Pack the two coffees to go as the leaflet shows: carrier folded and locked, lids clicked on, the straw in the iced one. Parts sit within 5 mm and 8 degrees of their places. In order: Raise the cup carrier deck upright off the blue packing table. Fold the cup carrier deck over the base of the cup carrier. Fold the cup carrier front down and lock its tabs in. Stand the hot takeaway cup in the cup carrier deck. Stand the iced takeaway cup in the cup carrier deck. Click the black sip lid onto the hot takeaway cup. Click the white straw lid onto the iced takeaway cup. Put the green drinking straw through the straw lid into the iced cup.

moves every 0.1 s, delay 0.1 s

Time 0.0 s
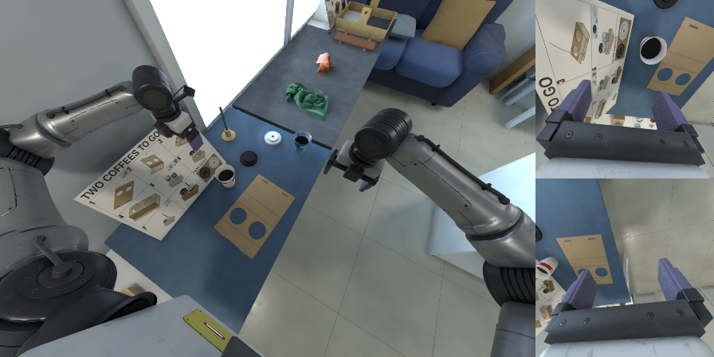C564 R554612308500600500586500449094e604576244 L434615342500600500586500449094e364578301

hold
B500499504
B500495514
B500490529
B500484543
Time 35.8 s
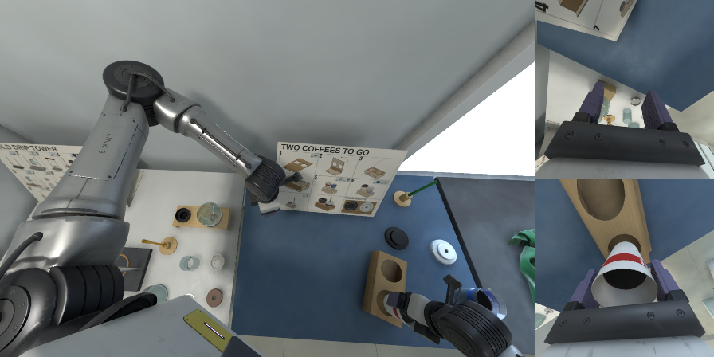C564 R597652225500600500584500446073e624581152 L499638296500600500529500404059e431566334

hold
R500502500
R499511500
R498521500
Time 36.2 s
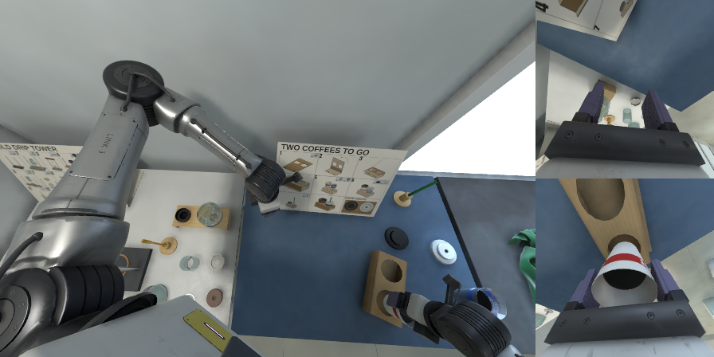C564 R597653225500600500584500446073e624581152 L499638296500600500529500404059e431566334

R498526500
R498525500
R500522500
R500519500
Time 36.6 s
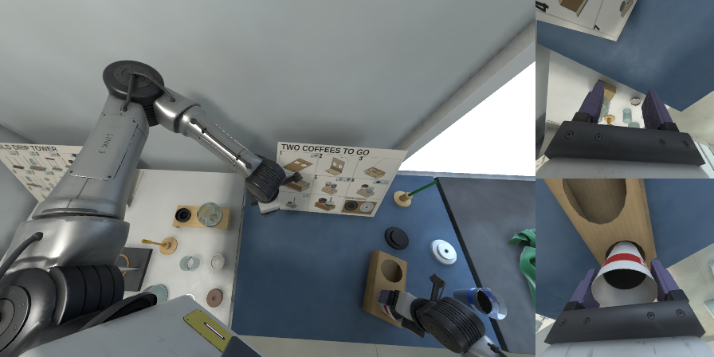C564 R596664225500600500584500446073e624585154 L499638296500600500529500404059e431566334

R500514500
R500510500500500500514
R500505500
hold
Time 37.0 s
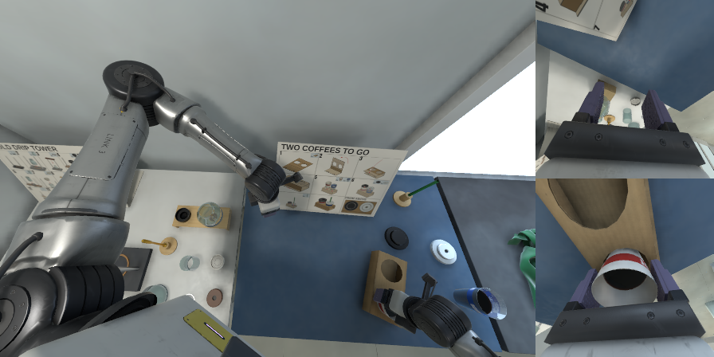C564 R596669225500600500584500446073e624588156 L499638296500600500529500404059e431566334

hold
hold
hold
hold
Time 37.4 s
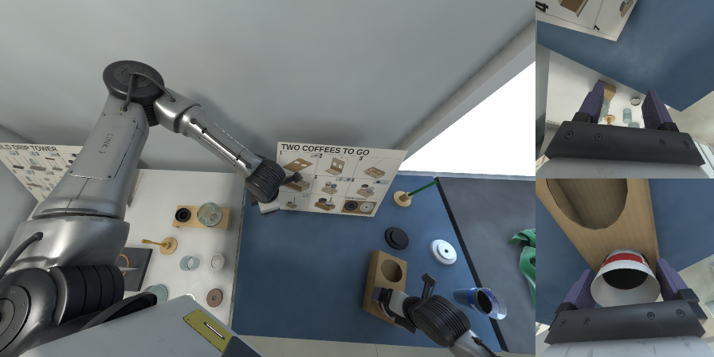C564 R596669225500600500584500446087e624588156 L499638296500600500529500404059e431566334

hold
R501484500
R503468500500500500506
R514463500
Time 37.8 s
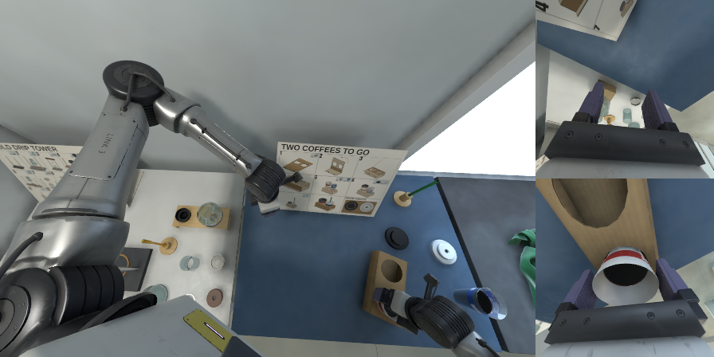C564 R596663225500600500584500446087e624585154 L499638296500600500529500404059e431566334

R528469501
R545480502
R557488502
R563493502
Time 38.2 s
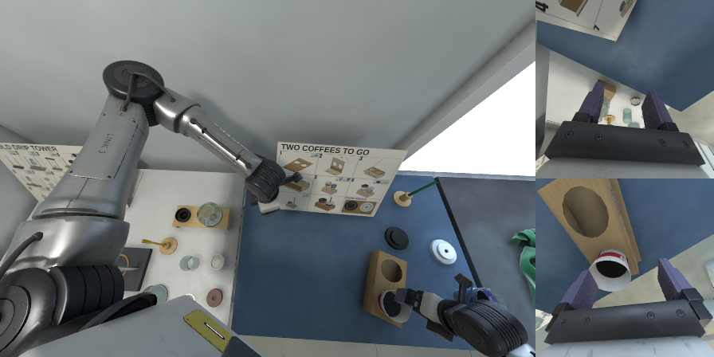C564 R609654225500600500584500446093e624580151 L499638296500600500529500404059e431566334

R564494501
R564493502
R564493502e503497507
R564493502
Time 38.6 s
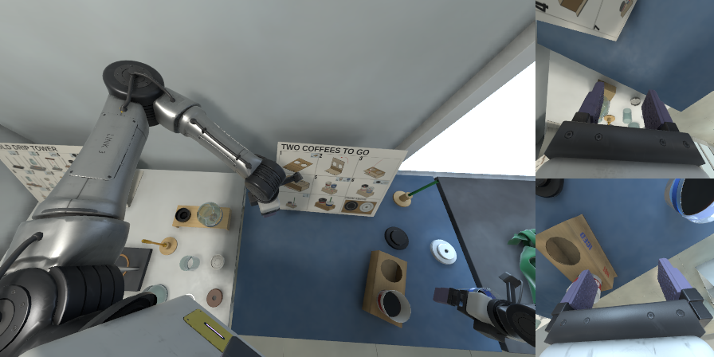C564 R635651226500600500584500446093e624578150 L499638296500600500529500404059e431566334

R564494502
R561497502
R556501502
R537509501
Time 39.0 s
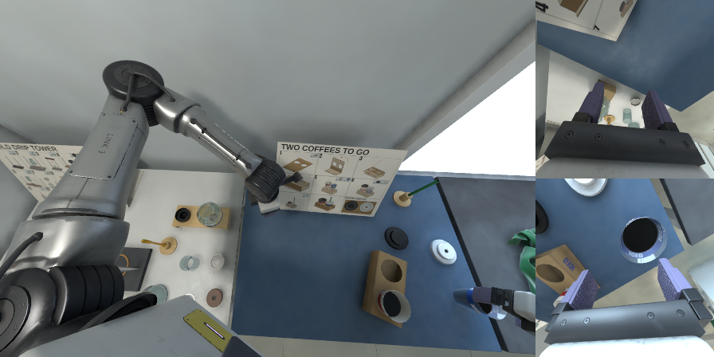C564 R664650227499600500584501446093e626580158 L499638296500600500529500404059e431566334

R518516501
R505515500
hold
hold
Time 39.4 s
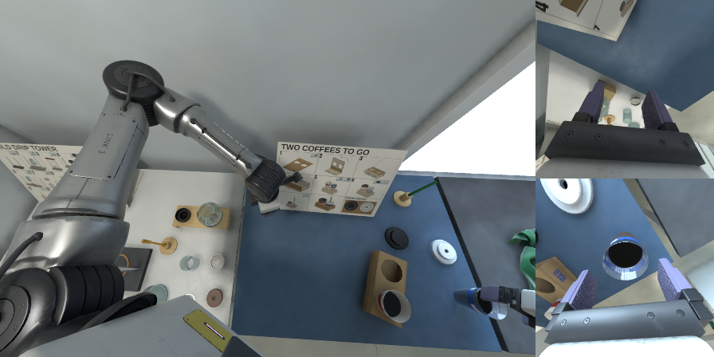C564 R669654227500600500584500446093e626582162 L499638296500600500529500404059e431566334

hold
hold
hold
R500512500
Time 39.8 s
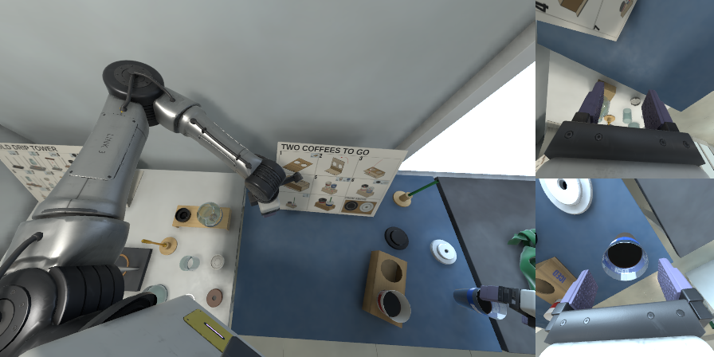C564 R669654227500600500584500446093e626582162 L499638296500600500529500404059e431566334

R500523500
R499530499
R499529499500500500481
R500525499
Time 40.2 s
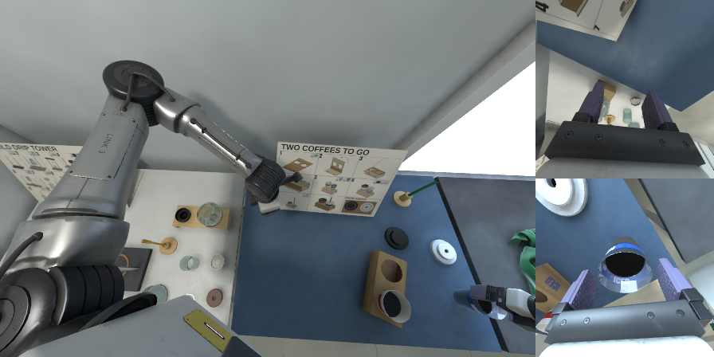C564 R668665227500600500584500446093e626587165 L499638296500600500529500404059e431566334

R500519499
R500510500
hold
R500500500
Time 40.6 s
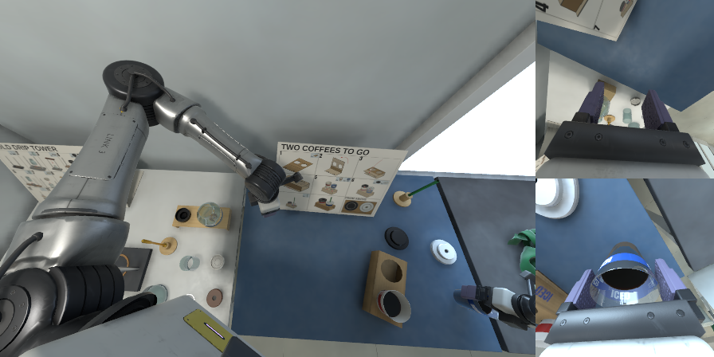C564 R668670227500600500584500446080e626589166 L499638296500600500529500404059e431566334

hold
hold
hold
R500485500500500500497
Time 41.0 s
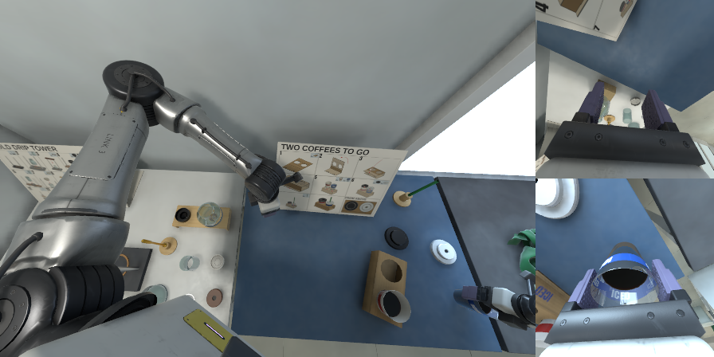C564 R668670227500600500584500446077e626589166 L499638296500600500529500404059e431566334

R498469500500500500497e502483490
R494458502500500500497
R487459505500500500497
R474467510500500500497
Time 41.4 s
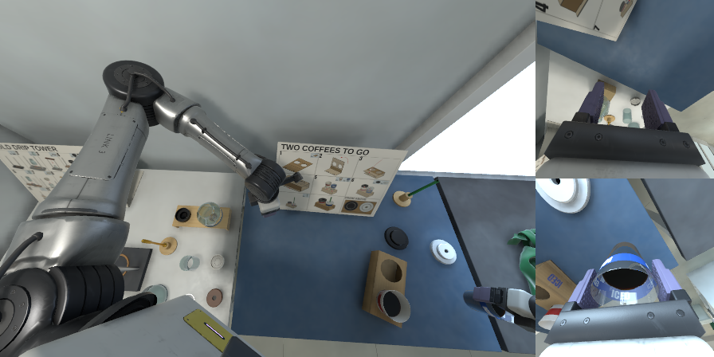C564 R666658227500600500584500446077e626584163 L499638296500600500529500404059e431566334

R462477514
R451488517
R445495519
R441499520
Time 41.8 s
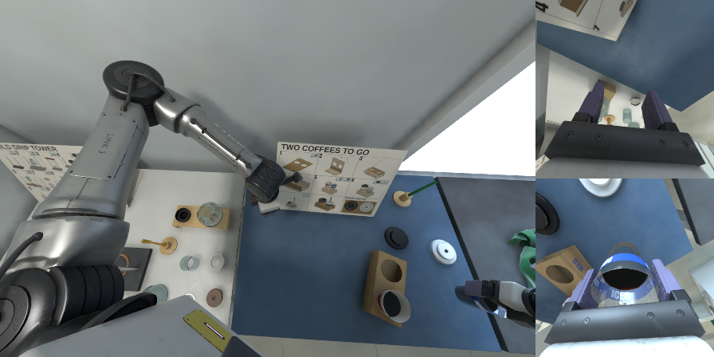C564 R650649233500600500584500446077e626580158 L499638296500600500529500404059e431566334

R440500521
R441500521e502506513
R441500521e503506518
R443500520
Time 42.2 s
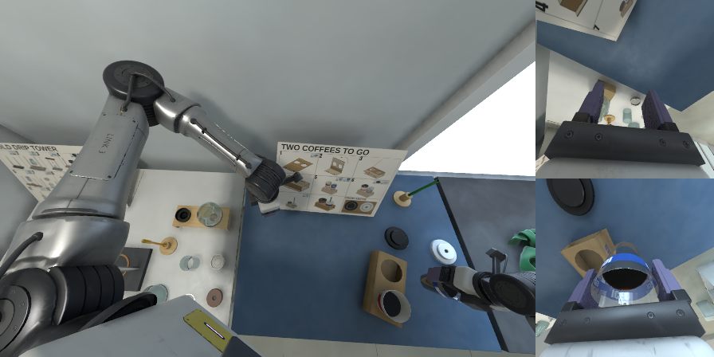C564 R623649242501600500584499446077e626582163 L499638296500600500529500404059e431566334

R447501518
R462505513
R479509508
R492507503
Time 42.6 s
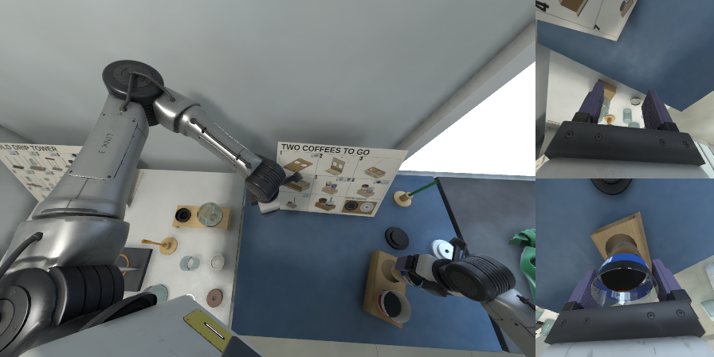C564 R607651247500600500584500446077e627586169 L499638296500600500529500404059e431566334

R497503501
hold
hold
R500500500
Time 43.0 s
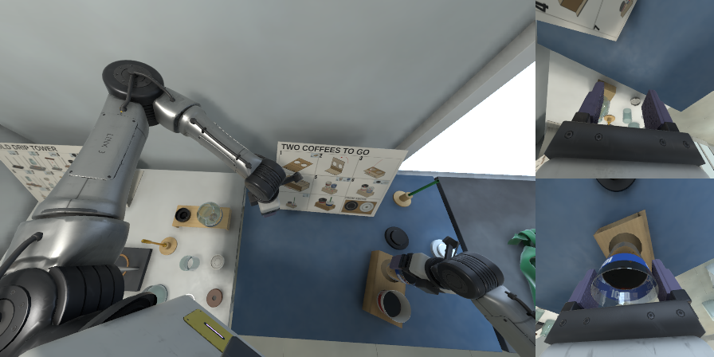C564 R606652248500600500584500446077e627587171 L499638296500600500529500404059e431566334

hold
R500502500
R500511500
R500521500
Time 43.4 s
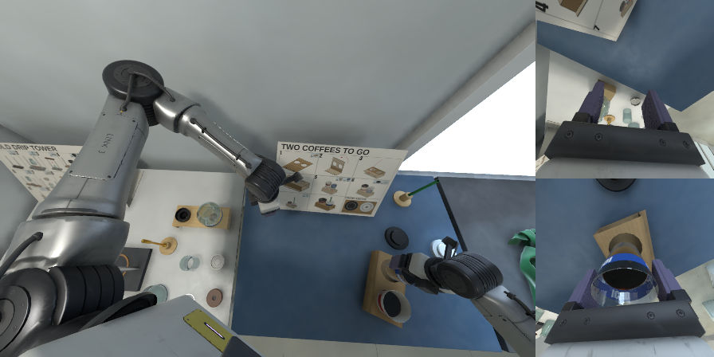C564 R606653248500600500584500446077e627587171 L499638296500600500529500404059e431566334

R500526500
R500525500
R500522500
R501519500
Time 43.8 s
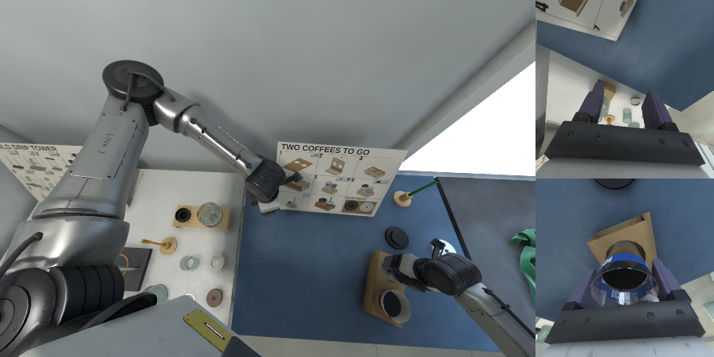C564 R606664248500600500584500446077e625592173 L499638296500600500529500404059e431566334

R500514500
R500510500500500500511
R500505500
hold
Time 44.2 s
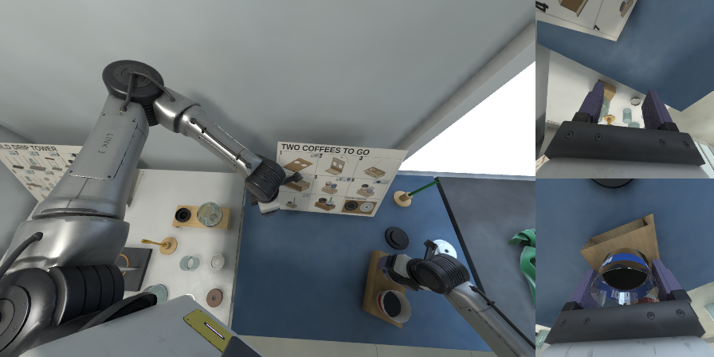C564 R606669248500600500584500446077e625594174 L499638296500600500529500404059e431566334

hold
hold
hold
hold
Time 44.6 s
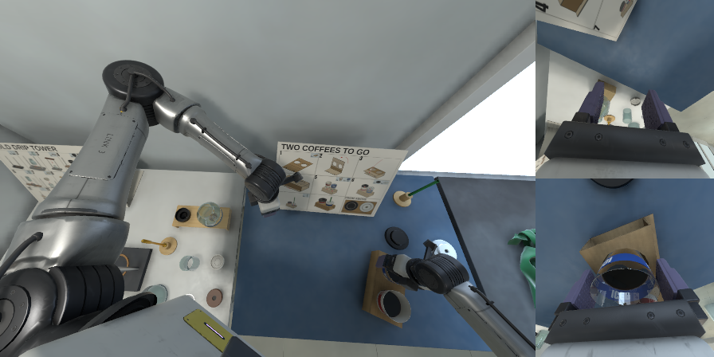C564 R606669248500600500584500446088e625594174 L499638296500600500529500404059e431566334

hold
R500484500
R501469502500501500484
R507462509500506500500
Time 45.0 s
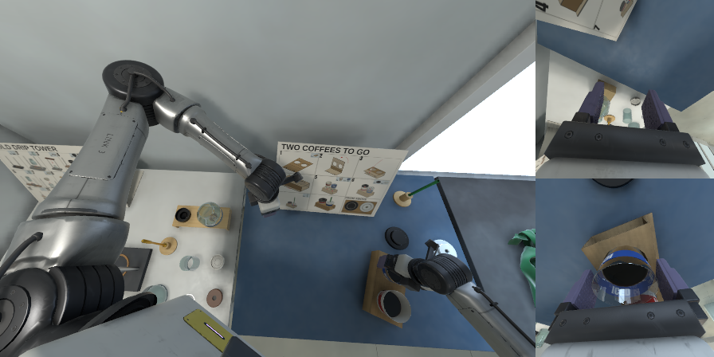C564 R606663248500600500584500446088e626592173 L499638296500600500529500404059e431566334

R514469518500512500500e504488509
R523484530500521500500
R530499541500528500500
R535510547500532500500
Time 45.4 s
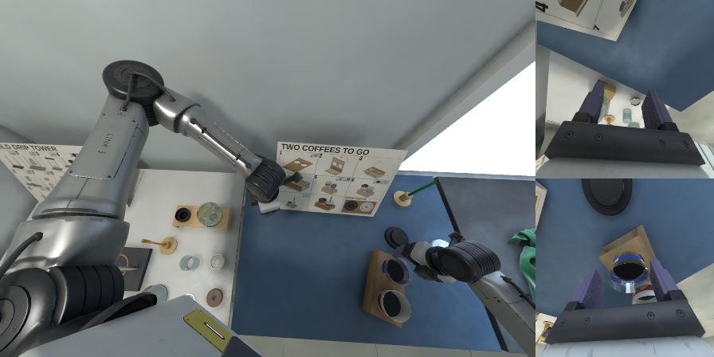C564 R613655257500600500570500429072e626590177 L499638296500600500529500404059e431566334

R535514547500532500500
R529521538500527500500
R521528528500520500500
R512530514500511499500
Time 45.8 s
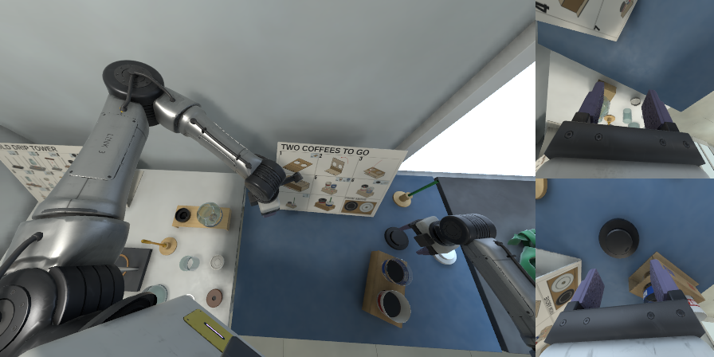C564 R626663275499600499534500406072e623598196 L499638296500600500529500404059e431566334

R505525506501505499500
R502515501
R501507500
hold
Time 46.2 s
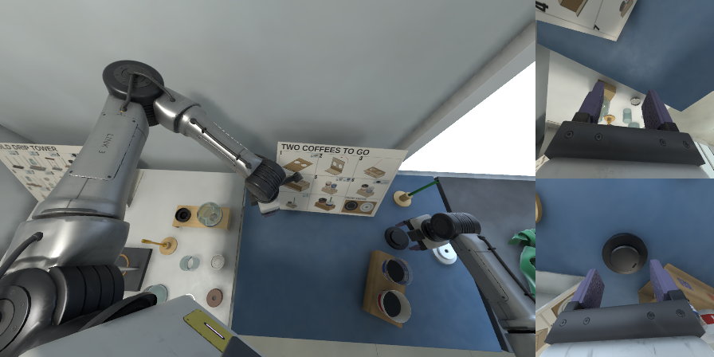C564 R628670276500600500529500404072e621601198 L499638296500600500529500404059e431566334

hold
hold
hold
R498513500e498503504
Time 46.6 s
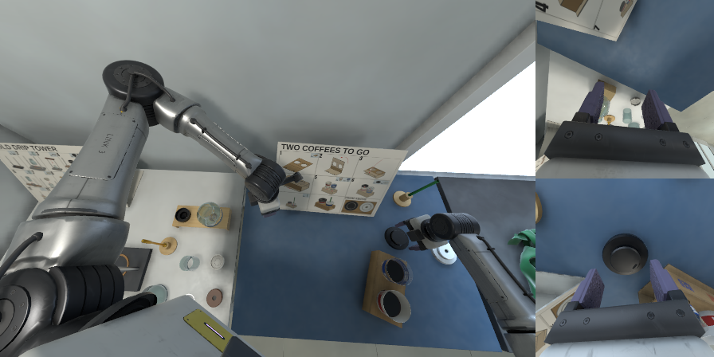C564 R628671276500600500530500405072e621601198 L499638296500600500529500404059e431566334

R497526500500500500480e495508506
R497530499
R498524499
R500514499
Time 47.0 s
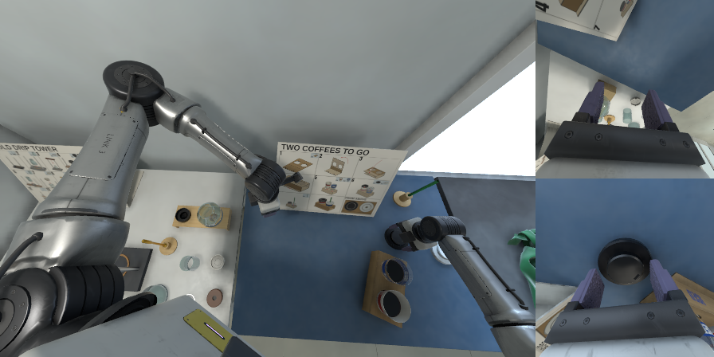C564 R627681276500600500530500404070e619605200 L499638296500600500529500404059e431566334

hold
R500500500
hold
hold
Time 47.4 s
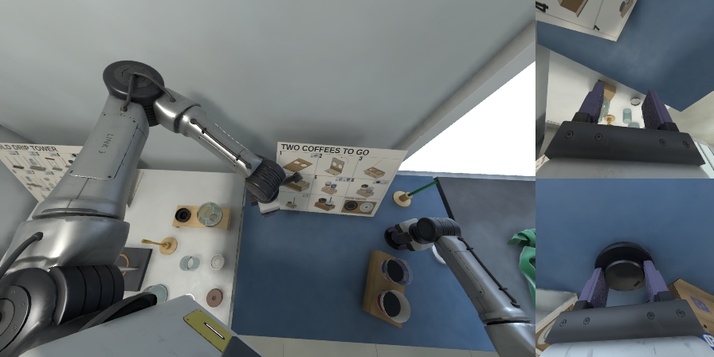C564 R627682276500600500530500404055e619606201 L499638296500600500529500404059e431566334

R500500500500500500495
hold
hold
R500483500
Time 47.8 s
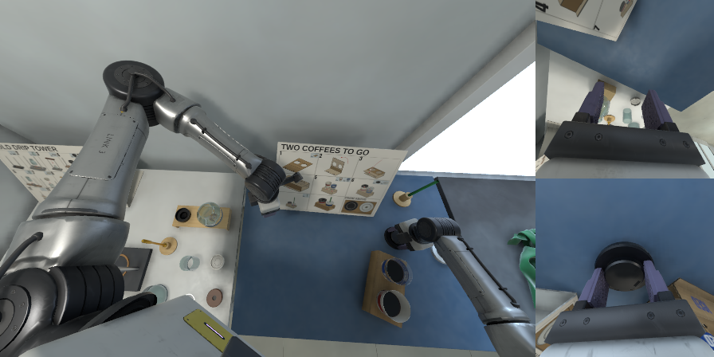C564 R627682276500600500530500404055e619606201 L499638296500600500529500404059e431566334

R500465500
R502453501
R501452500
R498452497499497500500
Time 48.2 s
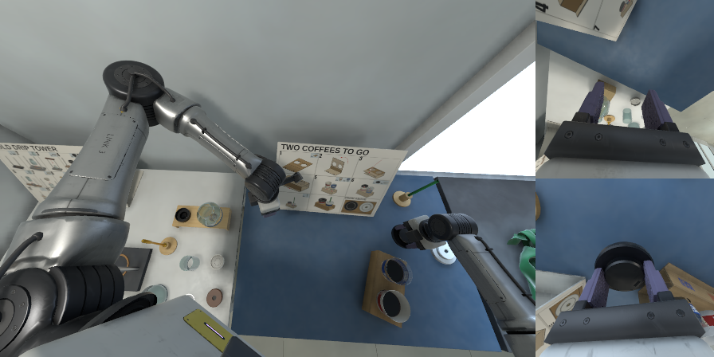C564 R627668276500600501530500404055e621601198 L499638296500600500529500404059e431566334

R495454493499493500500e510476489
R490461484500485500500
R485470474500477501500
R479483465499470501500
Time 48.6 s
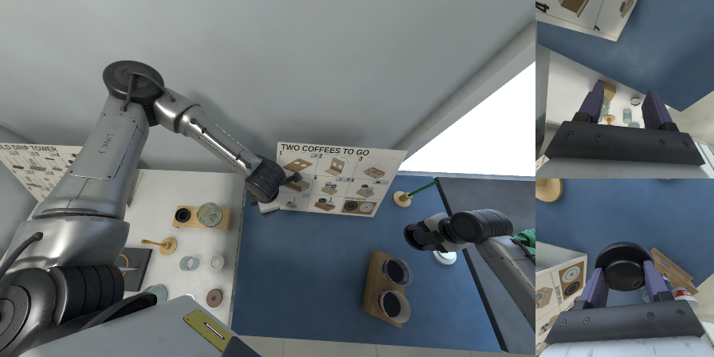C564 R623649270500600501548500412055e626590189 L499638296500600500529500404059e431566334

R476492462499465500500
R475498460500463500500
R476500460500463501500
R476501459499463501500
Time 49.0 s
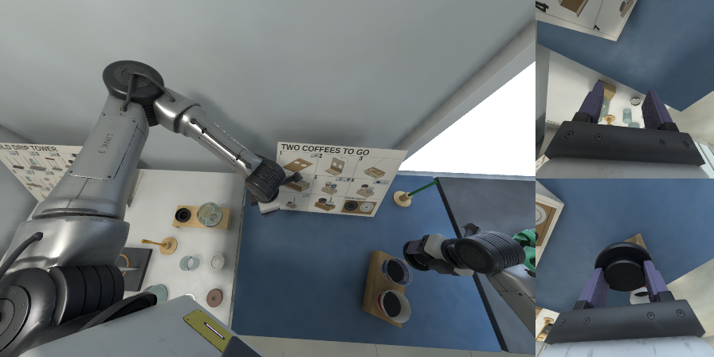C564 R614647254500600500584500446055e627587175 L499638296500600500529500404059e431566334

R476501460499463500500
R476501460500463500500
R476501459500463500500
R475501460500464501500
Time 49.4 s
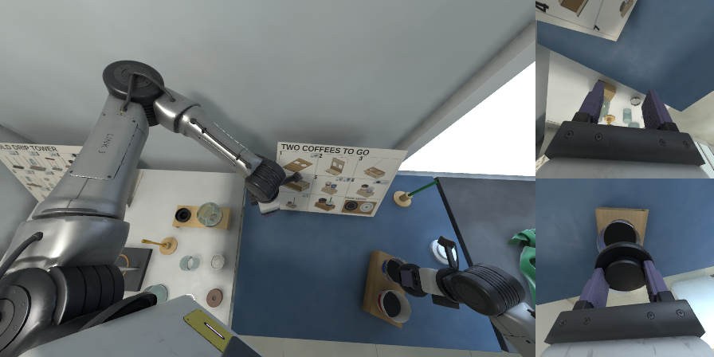C564 R605647240501600500599500489055e626584165 L499638296500600500529500404059e431566334

R476501462499465501500
R482506471499473500500
R489510481500483500500
R495508491500492500500
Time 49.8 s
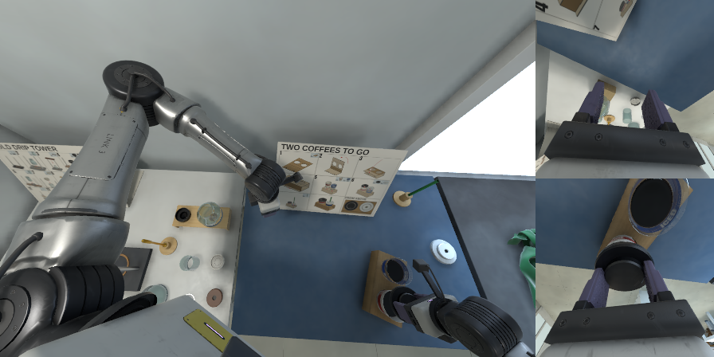C564 R597649226500600500595500532055e624580153 L499638296500600500529500404059e431566334

R498504497
R500501500500499500500
hold
hold
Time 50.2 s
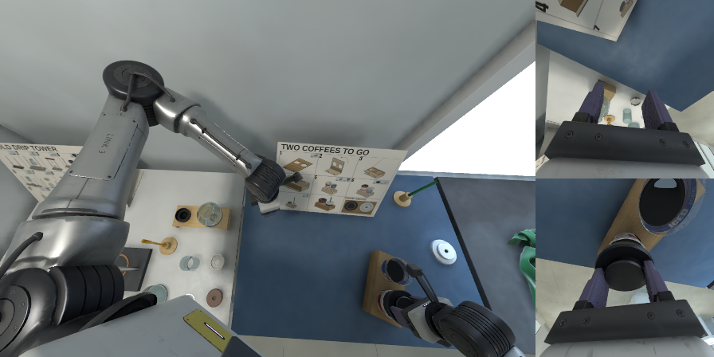C564 R596650225500600500593500537055e624580152 L499638296500600500529500404059e431566334

hold
R500500500
R500507500
R500519499
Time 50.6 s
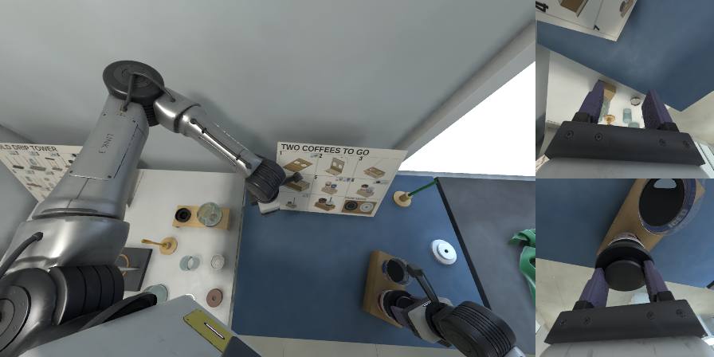C564 R596650225500600500593500537055e624580152 L499638296500600500529500404059e431566334

R500524499
R500520500
R500513500
R500511500
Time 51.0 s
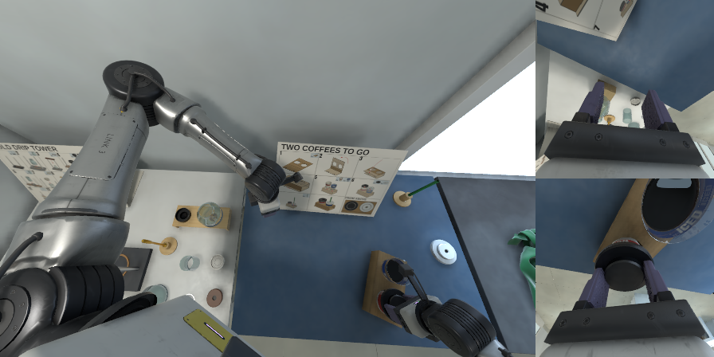C564 R596659225500600500593500537055e624583154 L499638296500600500529500404059e431566334

R500509500
Re501500505
R499504500
R499497500
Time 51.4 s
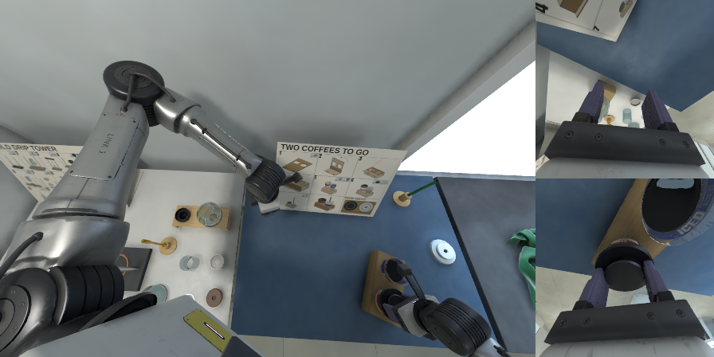C564 R596660225500600500593500537055e624583154 L499638296500600500529500404059e431567334

R499494500
R500493500
hold
hold
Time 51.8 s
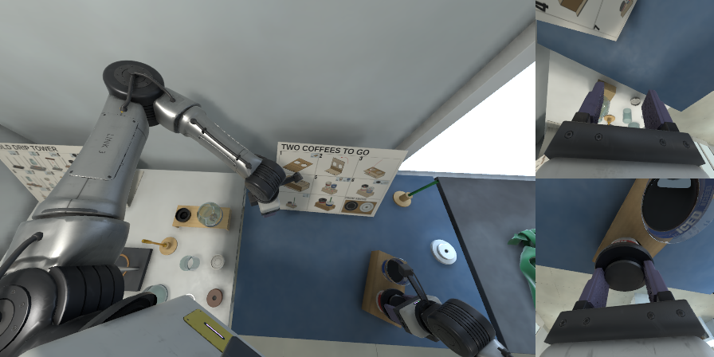C564 R596658225500600500593500537055e624582154 L499638296500600500529500404059e431566334

hold
hold
hold
hold
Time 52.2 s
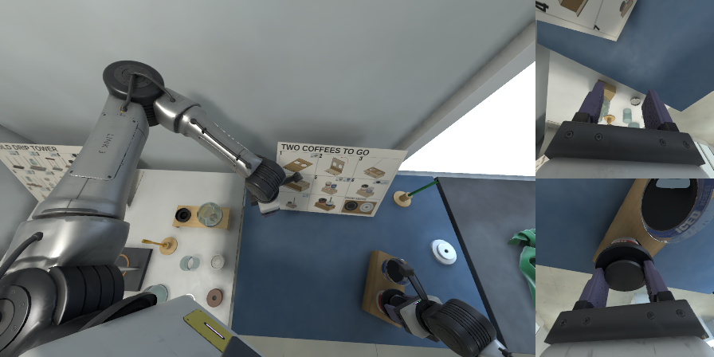C564 R596658225500600500593500537055e624582154 L499638296500600500529500404059e431566334

hold
hold
hold
hold
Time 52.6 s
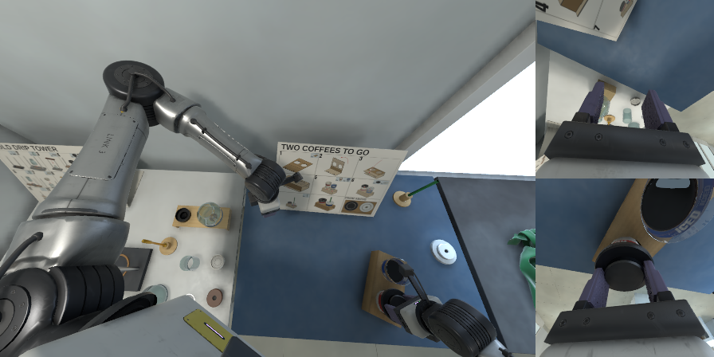C564 R596658225500600500593500537055e624582154 L499638296500600500529500404059e431566334

hold
hold
hold
hold
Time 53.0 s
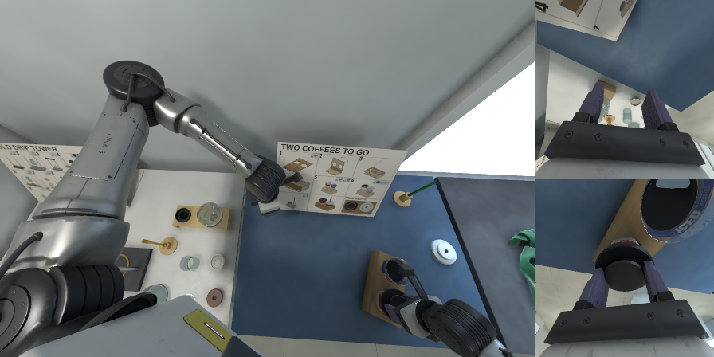C564 R596658225500600500593500537055e624582154 L499638296500600500529500404059e431566334

R500502500
R500505500500500500511
R500505500
hold
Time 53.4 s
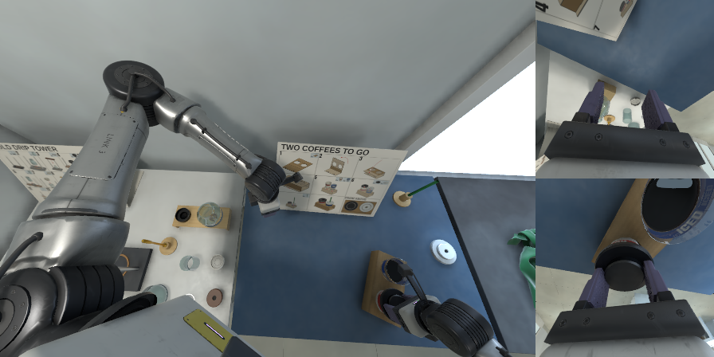C564 R596659225500600500593500537057e624582154 L499638296500600500529500404059e431566334

hold
hold
hold
hold
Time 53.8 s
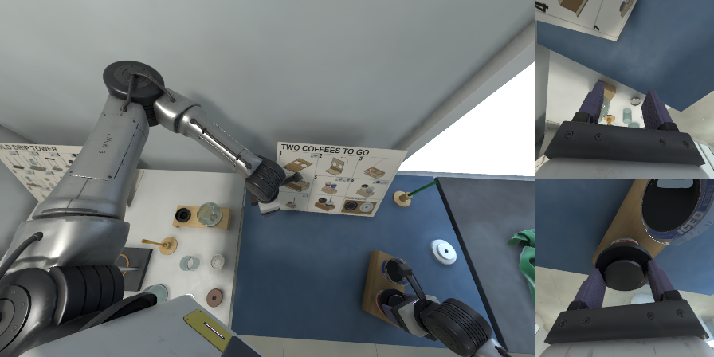C564 R596659225500600500593500537066e624582154 L499638296500600500529500404059e431566334

hold
hold
hold
hold
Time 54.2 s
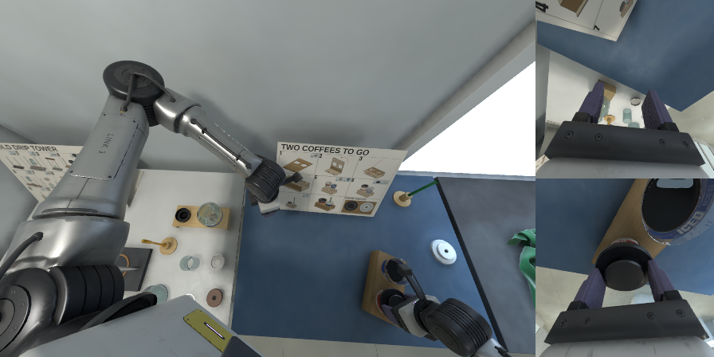C564 R596659225500600500593500537066e624582154 L499638296500600500529500404059e431566334

R501498500500500500506
R504487502500501500500
R511477506500503500500
R526482515500506500500
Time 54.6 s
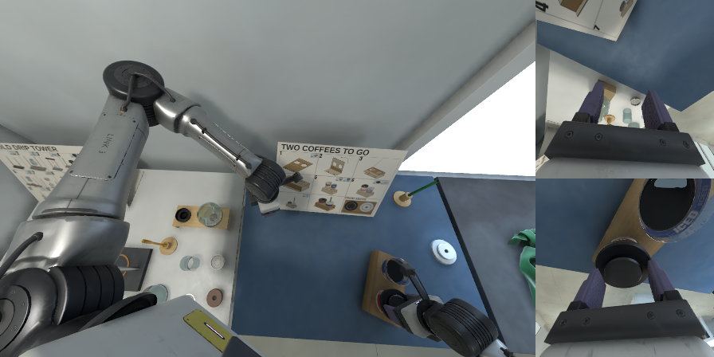C564 R597656225500600500593500536069e624582154 L499638296500600500529500404059e431566334

R541495523500510500500
R550503528500512500500
R553505529500512500500
R554505529500512500500
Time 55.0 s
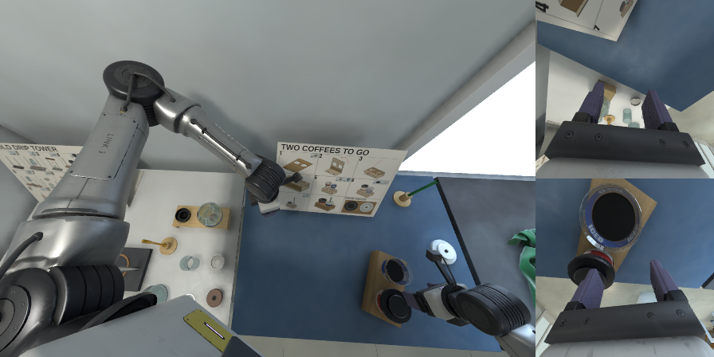C564 R613654234500600500597500522072e625581157 L499638296500600500529500404059e431566334

R554505530500513500500
R553505530500513499500
R553506529500513499500e503508533
R553506529500513499500e502508537
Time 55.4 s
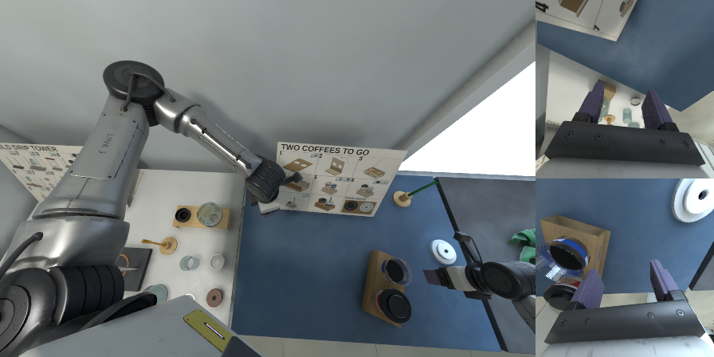C564 R635656246499600500600501505072e627585167 L499638296500600500529500404059e431566334

R554506530500513499500e500509541
R554507530500512499500
R551509529500512499500
R541518523500510499500
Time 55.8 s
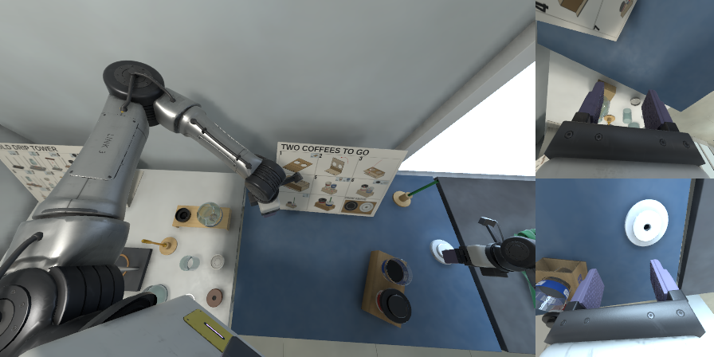C564 R657659258499600500599501487072e627589184 L499638296500600500529500404059e431566334

R529526516500507499500
R515529508500504499500
R506524503
R502515500
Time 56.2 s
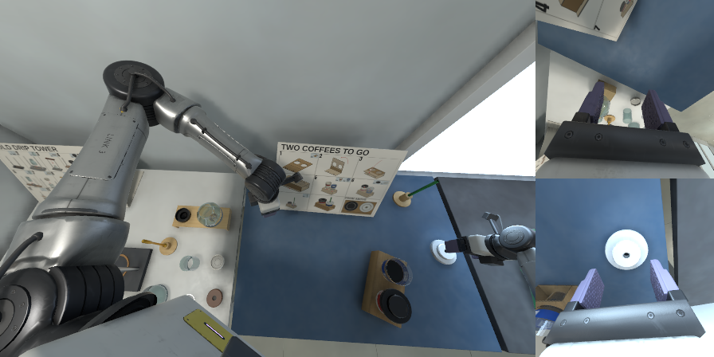C564 R668669264499600500597501478072e622596202 L499638296500600500529500404059e431566334

hold
R500502500
hold
hold
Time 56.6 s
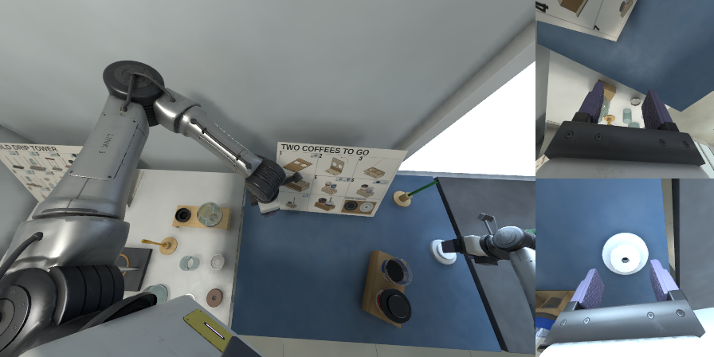C564 R668671264500600500597500478072e621597203 L499638296500600500529500404059e431566334

hold
R500513499
R499525499500500500480
R498530498
